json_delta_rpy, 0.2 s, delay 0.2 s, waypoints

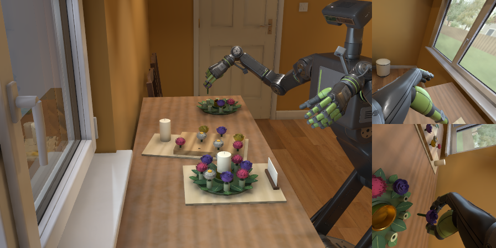R 327 -711 989, 45 -47 -76, 73 69 1, 32, tips 15 23 124, 24 71 125, 6 71 125, -10 43 56, -22 42 50. L 440 329 1189, 78 -34 -53, -43 -90 -6, 96, tips 15 12 123, 21 -106 124, 4 -106 125, -13 -107 122, -28 -104 102. Base. Camera 1128 1278 1585, -30 -88 -36, -95 32 -1

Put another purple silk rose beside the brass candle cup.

{"right": {"position": {"x": -29.2, "y": -61.4, "z": -28.9}, "rotation": {"roll": -0.3, "pitch": 0.1, "yaw": -6.0}, "grip": 0.19, "thumb": {"thumb_x": 0.2, "thumb_y": 10.3, "thumb_z": -2.1}, "index": {"index_x": 0.2, "index_y": -3.7, "index_z": -0.4}, "middle": {"middle_x": -0.1, "middle_y": -5.2, "middle_z": -1.3}, "ring": {"ring_x": -0.1, "ring_y": -0.2, "ring_z": 0.1}, "little": {"little_x": 0.7, "little_y": -0.8, "little_z": 0.4}}, "left": {"position": {"x": 0.3, "y": 0.4, "z": -0.3}}}
